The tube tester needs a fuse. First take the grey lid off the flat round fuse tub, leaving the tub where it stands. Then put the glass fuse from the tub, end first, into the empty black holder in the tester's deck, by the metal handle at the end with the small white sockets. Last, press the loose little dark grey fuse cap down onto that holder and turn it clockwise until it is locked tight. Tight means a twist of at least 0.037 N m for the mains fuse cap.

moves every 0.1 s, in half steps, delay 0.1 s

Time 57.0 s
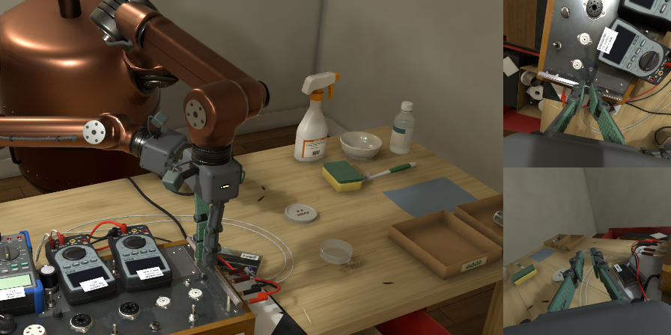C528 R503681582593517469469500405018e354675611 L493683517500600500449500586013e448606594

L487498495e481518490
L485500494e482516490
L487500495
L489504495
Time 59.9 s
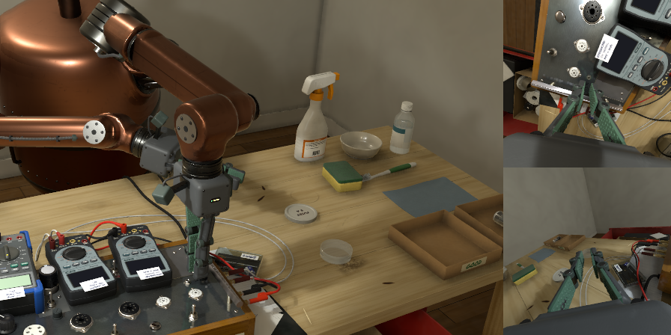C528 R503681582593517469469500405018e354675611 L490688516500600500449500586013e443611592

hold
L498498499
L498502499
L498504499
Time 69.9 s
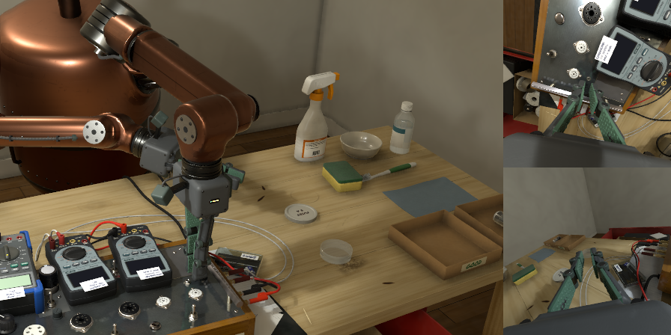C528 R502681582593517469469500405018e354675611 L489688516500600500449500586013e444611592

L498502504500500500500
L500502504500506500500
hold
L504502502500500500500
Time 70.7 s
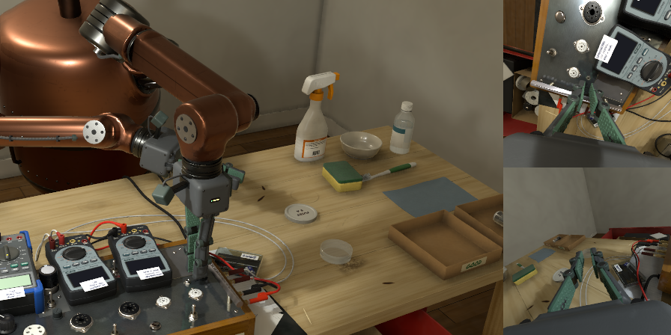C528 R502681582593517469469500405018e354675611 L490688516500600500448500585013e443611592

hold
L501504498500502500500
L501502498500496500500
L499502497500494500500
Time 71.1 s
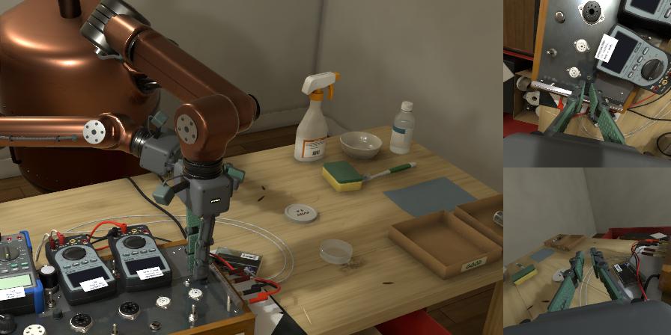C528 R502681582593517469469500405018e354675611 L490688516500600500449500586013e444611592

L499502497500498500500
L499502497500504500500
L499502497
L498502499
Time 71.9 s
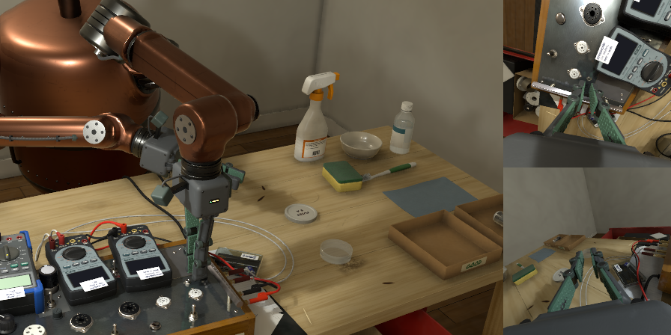C528 R503681582593517469469500405018e354675611 L489688515500600500448500586013e443612591

L497502503500506500500
hold
L498502506499500502500
L498502504499494502500
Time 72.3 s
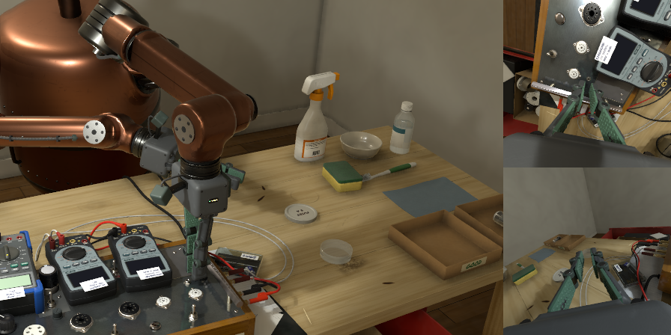C528 R503681582593517469469500405018e354675611 L489688516500600500449500586013e443611592

L498502504
L500502504500500500500
L500502504500506500500
L503502503
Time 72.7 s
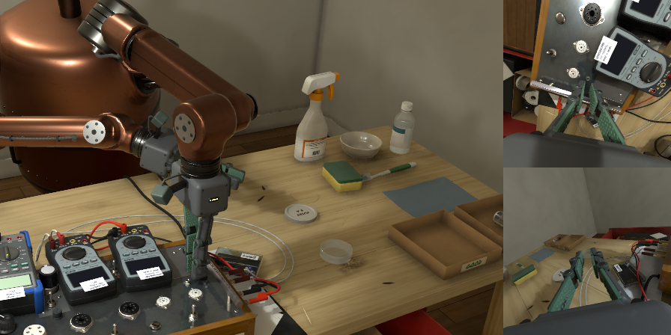C528 R503681582593517469469500405018e354675611 L489688516500600499447501585013e442611592

L504502502502502501500
L504502500502494501500
L504502500
L504502500500498500500
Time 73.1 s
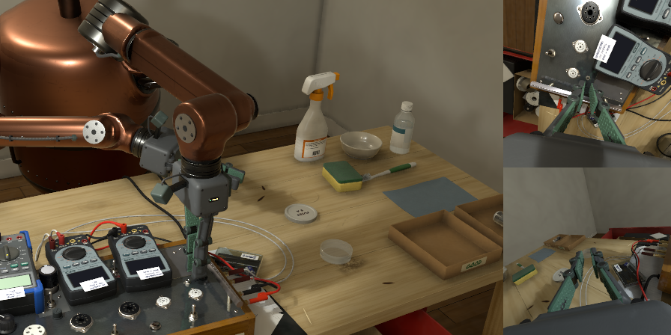C528 R502681582593517469469500405018e354675611 L489688516500600500449500586013e443611592

L504502500500504500500
L503502499500506500500
L498502499500502500500
L498504499500496500500
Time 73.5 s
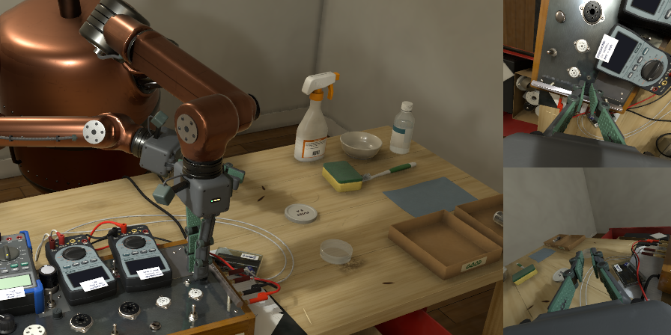C528 R502681582593517469469500405018e354675611 L490688516500600500449500586013e443611592

L496502498500494500500
L497502501500496500500
L500502500500504500500
L502502501500508500500
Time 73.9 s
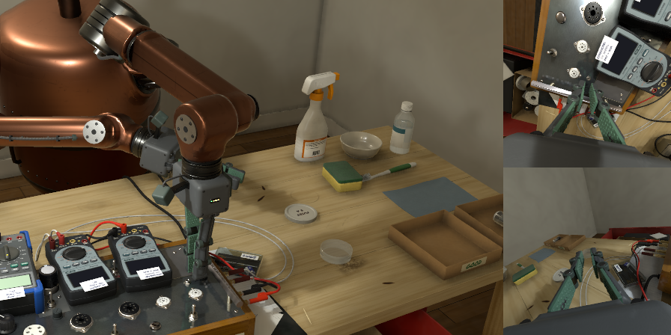C528 R503681582593517469469500405018e354675611 L489688516500600500447500585013e443612591

L502502501500504500500
L499502502500498500500
L499502502500494500500
L500502500
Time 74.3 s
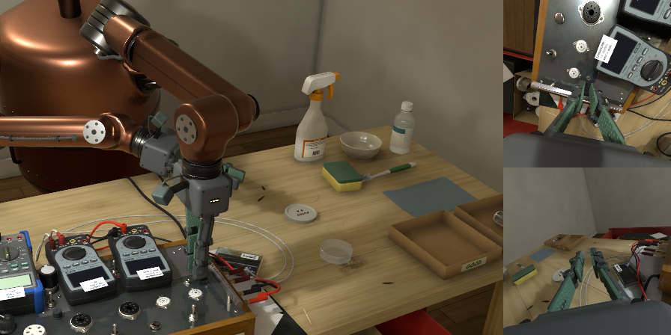C528 R503681582593517469469500405018e354675611 L490688516500600500449500586013e443611591

L500502500500502500500
L500502500500506500500
L501502503
L501502503500500500500
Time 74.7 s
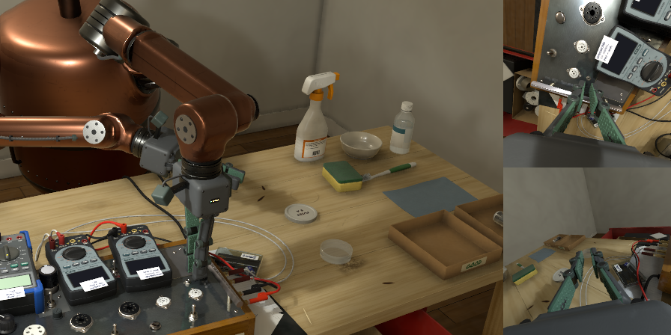C528 R503681582593517469469500405018e354675611 L489688516500600500449500586013e443612591

L502502501500494500500
L502502501
L502502501500498500500
L500502500500506500500
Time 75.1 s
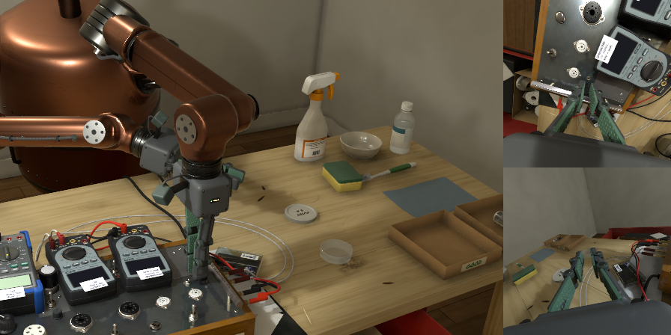C528 R502681582593517469469500405018e354675611 L490688516500600500448500585013e443612591

hold
L501502498500502500500
L503502499500496500500
L501502498500492500500
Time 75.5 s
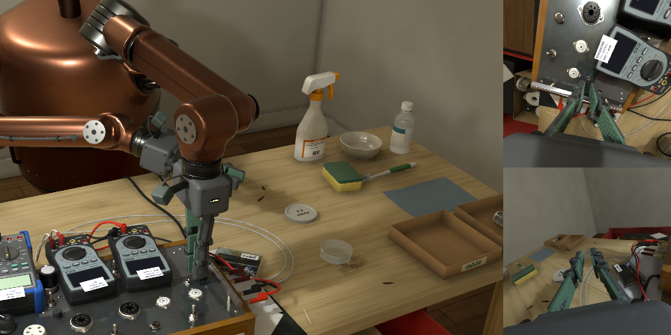C528 R502681582593517469469500405018e354675611 L490688516500600500450500586013e443612591

L500502500500498500500
L497502501498504499500
hold
hold
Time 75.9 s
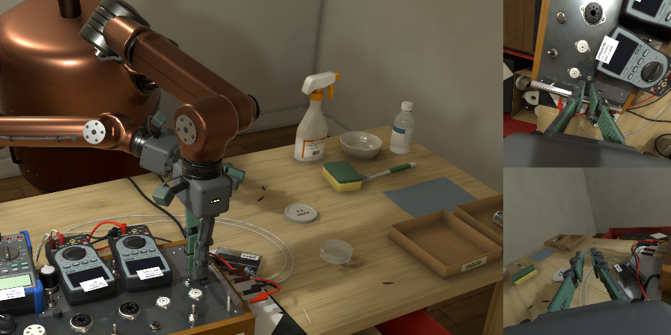C528 R502681582593517469469500405018e354675611 L490688516500600500448500585013e443612591

L499502502500496500500
hold
hold
L500502504500502500500
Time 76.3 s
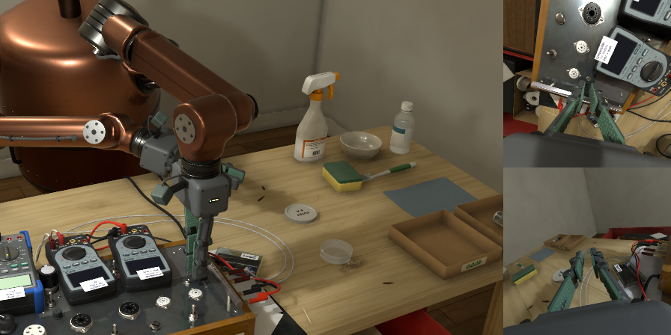C528 R503681582593517469469500405018e354675611 L489688516500600500448500586013e443611592

L502502505500506500500
L503502503
L504502502500498500500
L504502500500494500500
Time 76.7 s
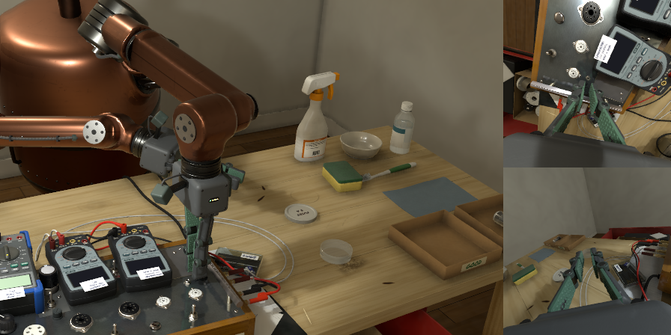C528 R502681582593517469469500405018e354675611 L489688516500600500449500586013e443611592

L503502499
L503502499500500500500
L500502500500506500500
L501502498
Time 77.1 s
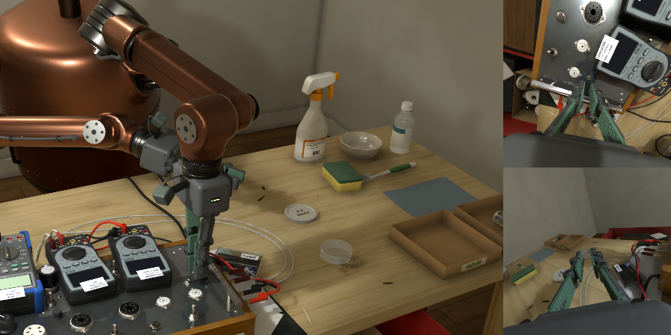C528 R502681582593517469469500405018e354675611 L490688516500600500448500585013e443611592

L501502498500500500500
L499504497500494500500
L498502499
L498502499500498500500
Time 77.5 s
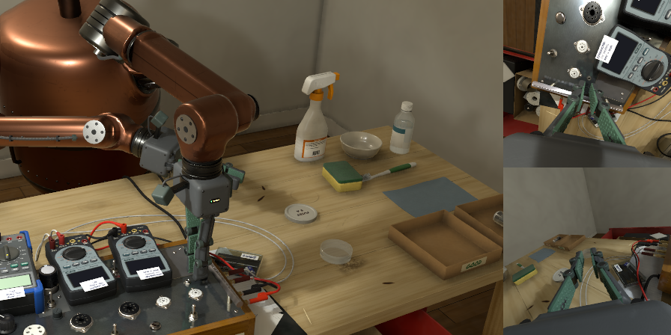C528 R502681582593517469469500405018e354675611 L490688515500600500449500586013e443612591

L498502499500504500500
hold
hold
hold
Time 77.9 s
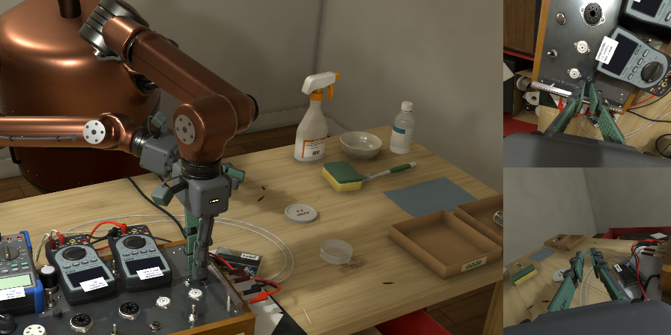C528 R502681582593517469469500405018e354675611 L489688515500600500449500586013e443612591

hold
L500500500
L502498501
L501494503500498500500
L505492504
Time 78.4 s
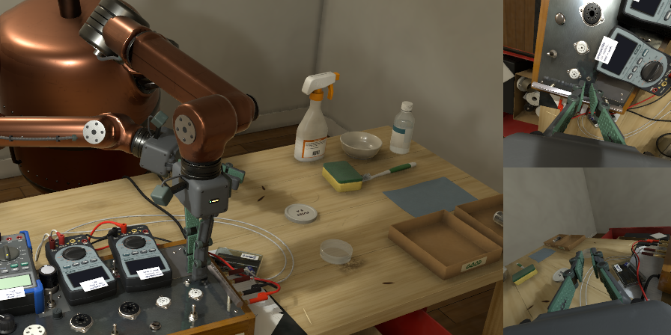C528 R503681582593517469469500405018e354675611 L489688515500600500449500586013e443612591

hold
L505496504
hold
L503502503
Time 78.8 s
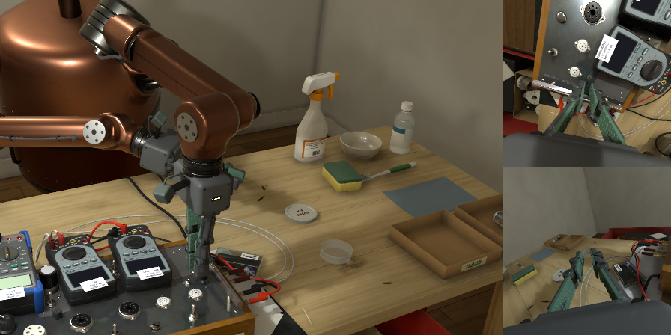C528 R503681582593517469469500405018e354675611 L490688516500600500448500586013e443611592

hold
hold
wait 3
L500502500
hold
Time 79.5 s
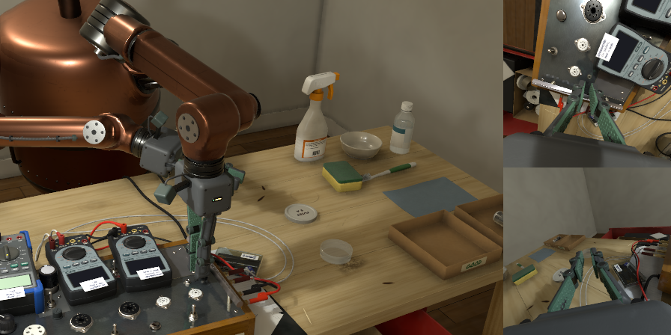C528 R503681582593517469469500405018e354675611 L490688516500600500448500586013e443611592

L500504500
L499506502
L499506502
L499506502
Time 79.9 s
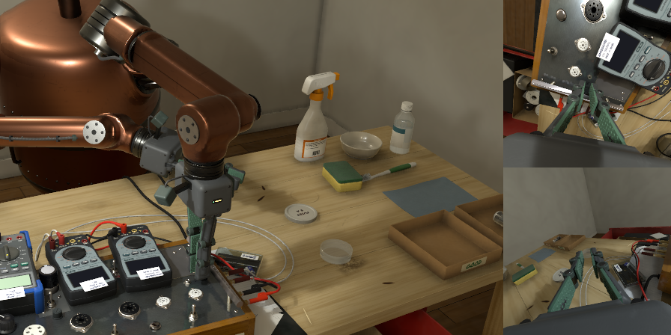C528 R503681582593517469469500405018e354675611 L491689516500600500448500586013e443612591

L499506502
L499506502
L499506502
L500506500
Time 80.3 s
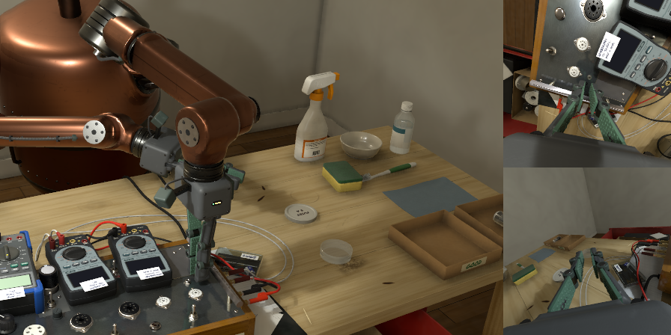C528 R503681582593517469469500405018e354675611 L490690516500600500448500586013e443612591

L500498500
hold
hold
hold
hold
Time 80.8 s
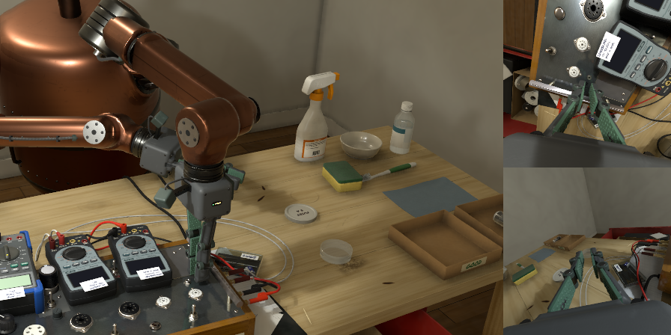C528 R503681582593517469469500405018e354675611 L490690516500600500448500586012e443612591

hold
L500500500
L500500500500502500500
L500500500500512500500
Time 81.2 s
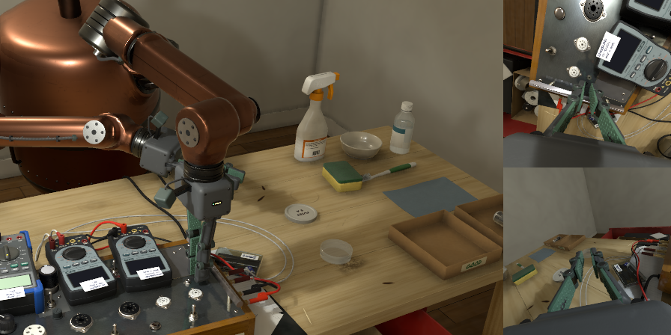C528 R503681582593517469469500405018e354675611 L490690516500600500448500586013e443612591

L499500502500524500500
L499500502500536500500
L498500504500542500500e499496502
L498500504500538500500
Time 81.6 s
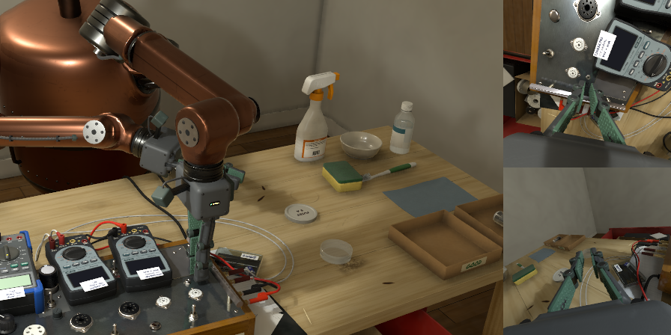C528 R502681582593517469469500405018e354675611 L490690516500600500456500590013e443611592

L499500502500532500500e491508496
hold
L500500500500512500510
L500500500500504500506
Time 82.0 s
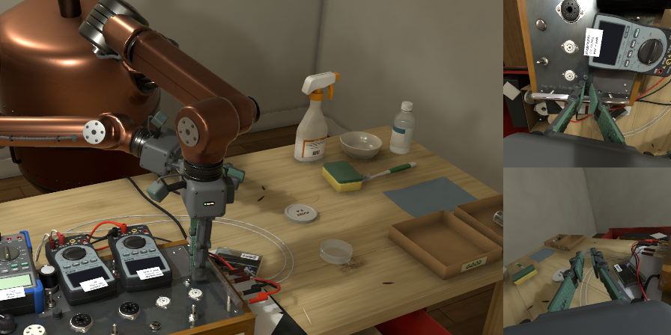C528 R503681582593517469469500405018e354674611 L490690517500600500473500596012e443611592

hold
hold
L499498502500498500500
L500498500500490500500
L500498500500478500500
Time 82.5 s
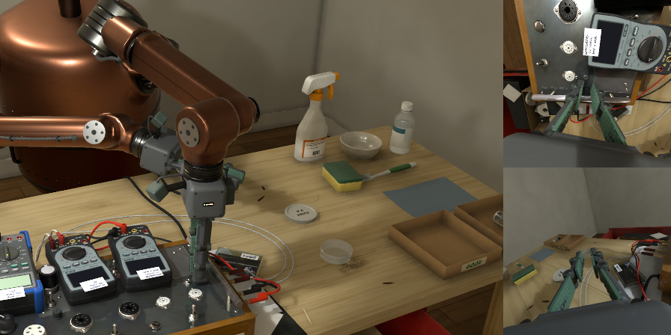C528 R503681582593517469469500405018e354674611 L490690517500600500475500597019e442612591

L501498498500468500500
L501498498500460500500
L501500498500456500500
L501500498500454500500
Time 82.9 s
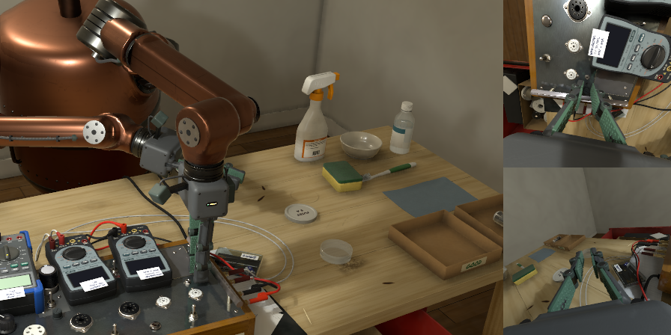C528 R503681582593517469469500405018e354674611 L490690516500600500462500593019e442613591

L501500498500454500500
L501498498500454500500
L501498498500462500500
L501498498500472500500
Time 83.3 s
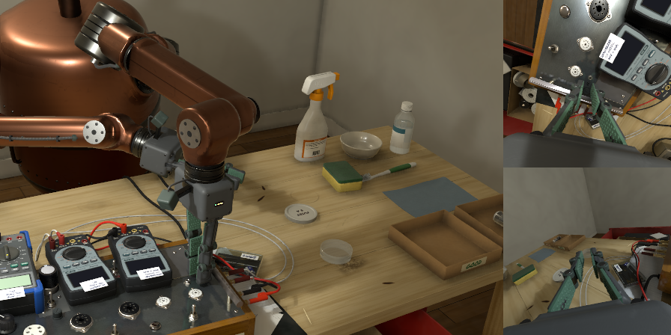C528 R503681582593517469469500405018e354674611 L491690516500600500441500581019e441615590

L502500501
hold
hold
L501500503
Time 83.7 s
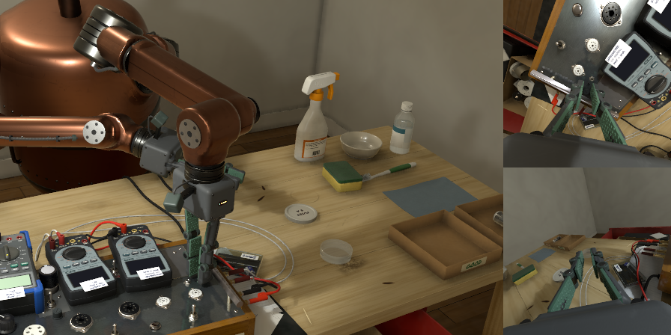C528 R502681582593517469469500405018e354674611 L491690515500600500432500573019e441616589

L501500503500500500481
hold
hold
hold
hold
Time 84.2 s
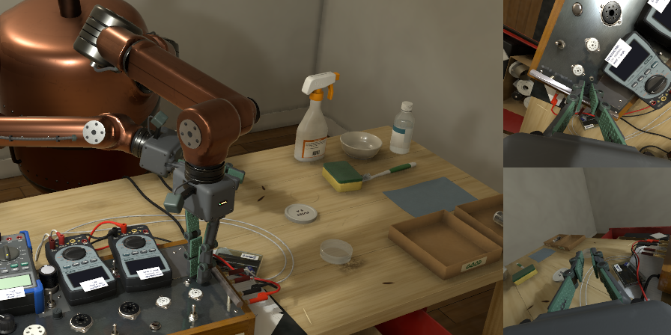C528 R502681582593517469469500405018e354674611 L491690516500600500432500573014e440616589

hold
hold
L501498503500510500500
L499498502500522500500
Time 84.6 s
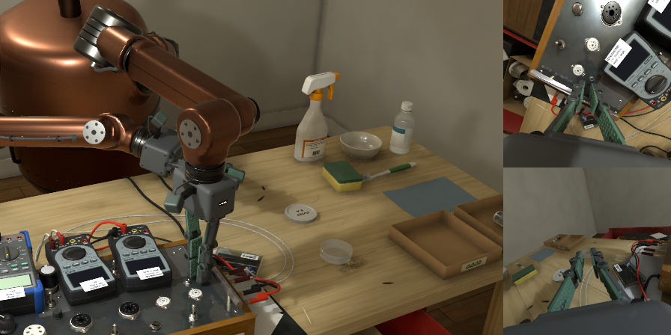C528 R502681582593517469469500405018e354674611 L491690516499600500431500573013e440616589

L498498504500534500500
L498498504500542500500
L498498504498546499500
L500498504498548499500
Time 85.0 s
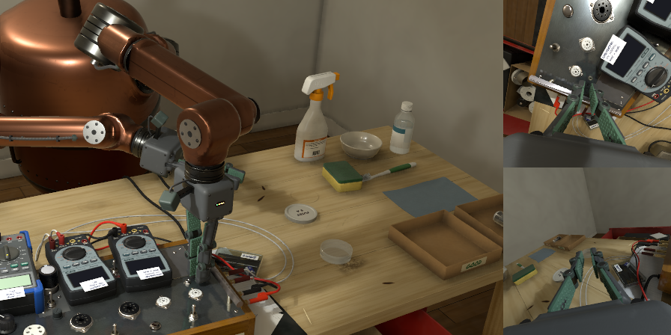C528 R503681582594517469469500405018e354674611 L490690516499600500442500582013e441615590

L500498504500548500500
L500498504501546498500
L501498503501538498500
L501498503498530499500
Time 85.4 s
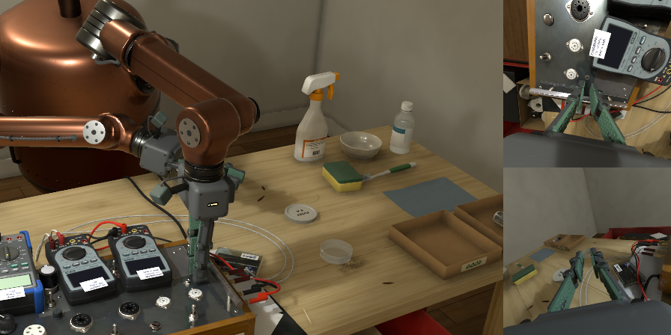C528 R502681582593517469469500405018e354674611 L490690516499600500464500593013e442613591

hold
L502498501500510500510
L502498501500504500506
hold
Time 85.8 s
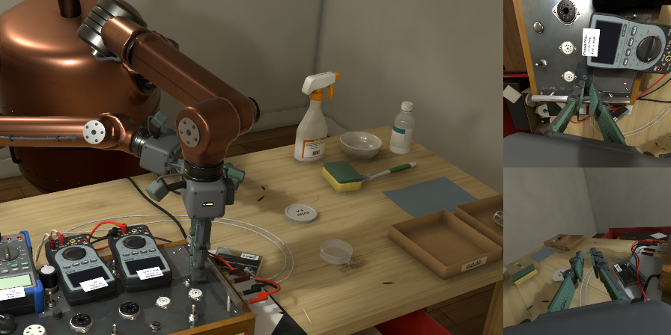C528 R502681582593517469469500405018e354674611 L490690517499600500477500597013e442612591

hold
hold
hold
L499498502500498500500
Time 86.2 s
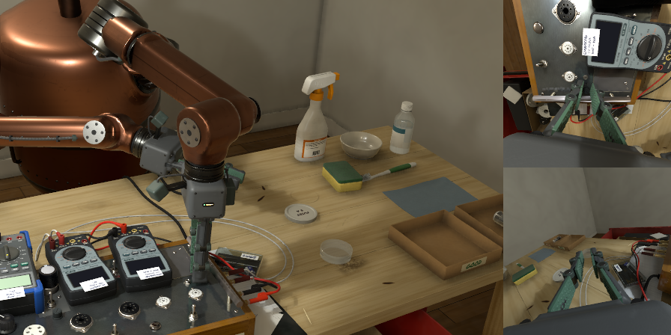C528 R503681582593517469469500405018e354674611 L490690517499600500477500597019e443612591

L499498502500488500500
L500498500500476500500
L500498500501466498500
L501498498500458500500
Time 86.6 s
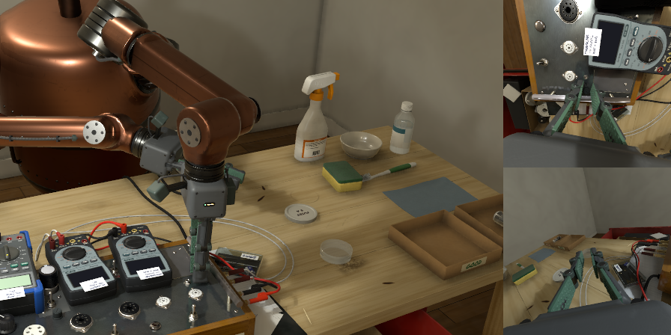C528 R503681582593517469469500405018e354674611 L490690517499600500473500596020e442612591

L501500498500456500500
L502500496500454500500
L501500498500454500500
L499498497500454500500
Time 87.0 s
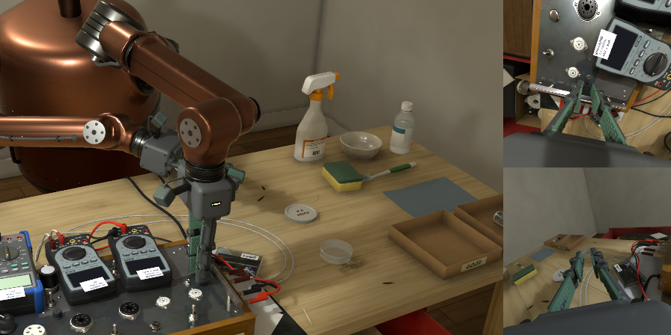C528 R503681582593517469469500405018e354674611 L491690516499600500452500588020e441614590

L499498497500462500500
L501498498500470500500
hold
hold
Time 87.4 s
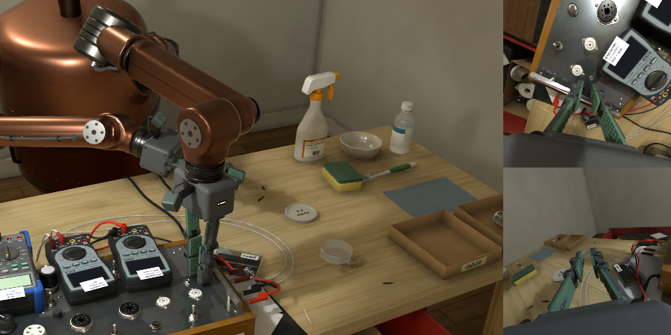C528 R502681582593517469469500405018e354674611 L491690516499600500436500577020e440616590

hold
hold
L501500503500500500480
hold
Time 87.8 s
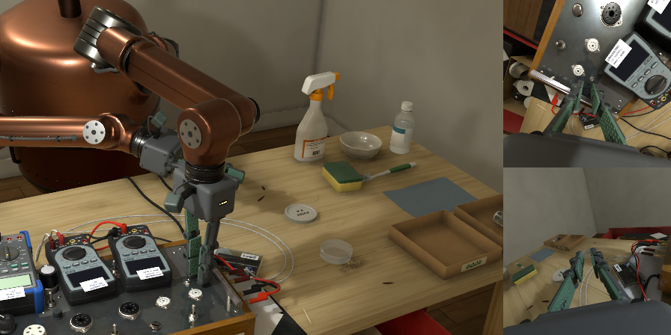C528 R502681582593517469469500405018e354674611 L491690515499600500432500573020e440616589

hold
hold
hold
hold
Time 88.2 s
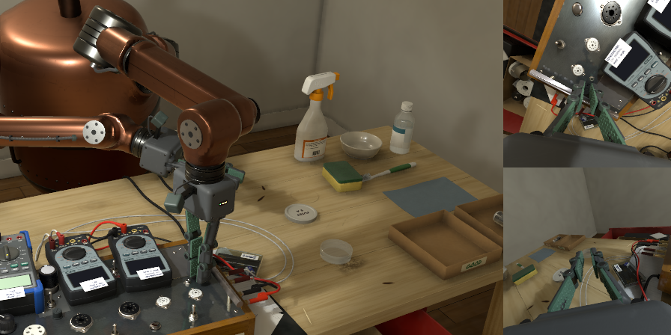C528 R502681582593517469469500405018e354674611 L491690516499600500432500573013e440616589

hold
hold
L499498502499510497500
L499498502499522497500
L498498504499534497500
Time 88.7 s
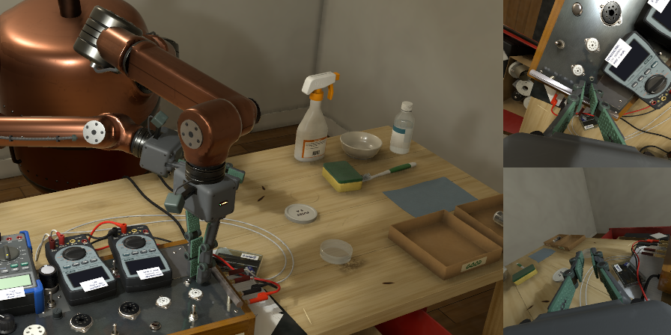C528 R502681582593517469469500405018e354674611 L491690516499600500432500573012e440616589

L498498504500542500500
L500498504500546500500
L500498504500546500500
L500498504500546500500
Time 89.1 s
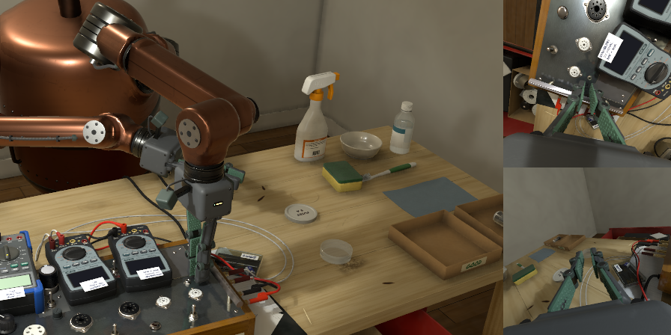C528 R503681582594517469469500405018e354674611 L490690516500600500448500585012e441615590

L500498504500546500500
L500498504500540500500
L501498503500530500500
hold
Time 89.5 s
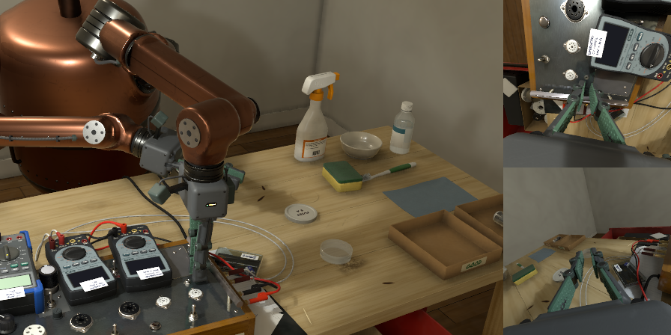C528 R502681582593517469469500405018e354674611 L490690517499600500469500595012e442613591

L502498501500508500510
L502498501499504497506
hold
L499498502
